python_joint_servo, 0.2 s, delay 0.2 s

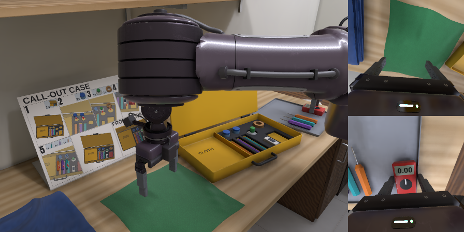R joints 71 86 -115 54 -51 23 69, 266 -720 806, 0 0 -100, -4 -100 0, 65. L joints 98 51 -115 105 -71 0 143, 453 244 906, 0 0 -100, 0 -100 0, 110. Torso joints 762. Base. Camera 80 684 1365, 53 -72 -44, -80 -59 0
right.servo_j([1.242, 1.501, -2.009, 0.945, -0.894, 0.397, 1.207])
right.gripper.move(0.065)
left.servo_j([1.718, 0.898, -2.005, 1.840, -1.237, 0.006, 2.494])
left.gripper.move(0.110)
torso.move(0.762)
base.move(0.000, 0.000, 0.000)

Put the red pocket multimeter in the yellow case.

right.servo_j([1.240, 1.495, -2.011, 0.936, -0.893, 0.404, 1.207])
right.gripper.move(0.051)
